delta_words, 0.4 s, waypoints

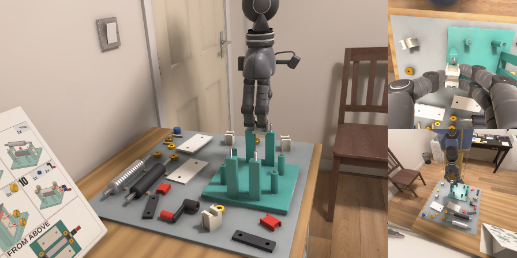R 136 286 712, -1 100 1, -41 1 -91, 17, tips 0 -21 175, 15 19 177, -15 19 177. Camera 429, -3 38 92, 100 8 0

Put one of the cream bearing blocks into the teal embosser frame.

R down 34 near 1 close 15t500517493i500487495m500487495
